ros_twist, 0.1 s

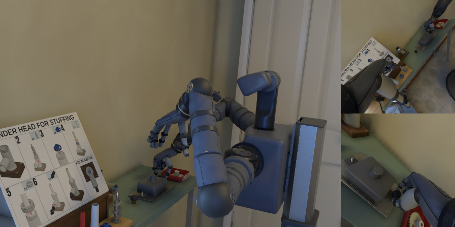R 493 -114 45, -1 0 -100, 99 16 -1, 10, tips 15 29 124, 15 64 125, 7 43 71, -10 40 63, -21 40 57. L 250 349 317, 0 0 -100, -94 34 0, 96, tips 15 12 123, 21 -106 124, 4 -106 125, -13 -107 122, -28 -104 102. Base. Camera -261 1520 669, 40 -90 -19, -91 -42 7

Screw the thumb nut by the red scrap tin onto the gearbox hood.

right_twist: {linear: {x: 0.000, y: 0.000, z: 0.000}, angular: {x: -0.01, y: 0.00, z: -2.06}}
right_gripper: {position: 0.000}
right_thumb: {thumb_x: 0.000, thumb_y: 0.000, thumb_z: 0.000}
right_index: {index_x: 0.000, index_y: 0.000, index_z: 0.000}
right_middle: {middle_x: 0.000, middle_y: 0.000, middle_z: 0.000}
right_ring: {ring_x: 0.000, ring_y: 0.000, ring_z: 0.000}
right_little: {little_x: 0.000, little_y: 0.000, little_z: 0.000}
left_twist: {linear: {x: 0.000, y: 0.000, z: 0.000}, angular: {x: 0.00, y: 0.00, z: 0.00}}
left_gripper: {position: 0.096}
left_thumb: {thumb_x: 0.000, thumb_y: 0.000, thumb_z: 0.000}
left_index: {index_x: 0.000, index_y: 0.000, index_z: 0.000}
left_middle: {middle_x: 0.000, middle_y: 0.000, middle_z: 0.000}
left_ring: {ring_x: 0.000, ring_y: 0.000, ring_z: 0.000}
left_little: {little_x: 0.000, little_y: 0.000, little_z: 0.000}
cmd_vel: {linear: {x: 0.000, y: 0.000}, angular: {z: 0.00}}
